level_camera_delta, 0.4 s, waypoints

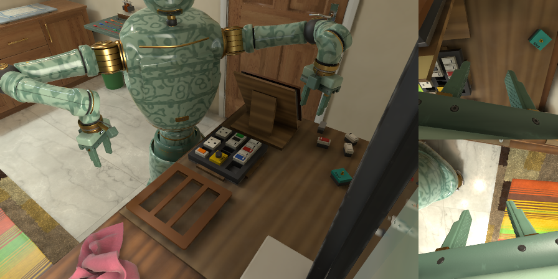R -356 629 675, 1 100 0, -27 0 -96, 57. L 326 492 758, -6 100 -1, 57 3 -82, 57. Base. Camera 740, -1 64 77, 100 1 0

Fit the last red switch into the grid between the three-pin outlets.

R500500500 L593618556502448495500 B500500500
